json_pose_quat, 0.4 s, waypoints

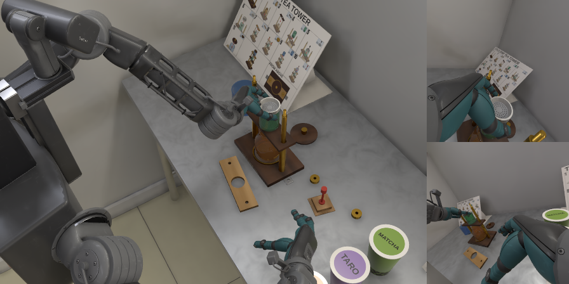R 391 -351 1003, 7 82 -57, 100 -9 0, 96, tips 15 -12 123, 21 106 124, 4 106 125, -13 107 122. L 643 -86 1029, 68 -38 -63, -49 -87 0, 47, tips 15 -4 124, 15 -90 126, 6 -44 73, -10 -41 65. Base. Camera -23 -696 2010, 38 50 -78, 73 -68 -8
{"right": {"position": [0.391, -0.351, 1.003], "rotation": [0.311, -0.653, -0.600, -0.341], "gripper": 0.096, "thumb": [0.015, -0.012, 0.123], "index": [0.021, 0.106, 0.124], "middle": [0.004, 0.106, 0.125], "ring": [-0.013, 0.107, 0.122]}, "left": {"position": [0.643, -0.086, 1.029], "rotation": [0.111, 0.872, -0.230, 0.417], "gripper": 0.047, "thumb": [0.015, -0.004, 0.124], "index": [0.015, -0.090, 0.126], "middle": [0.006, -0.044, 0.073], "ring": [-0.010, -0.041, 0.065]}, "base": [0.000, 0.000, 0.000]}

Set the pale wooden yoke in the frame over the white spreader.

{"left": {"position": [0.634, -0.081, 1.046], "index": [0.015, -0.089, 0.126], "middle": [0.006, -0.044, 0.074]}}
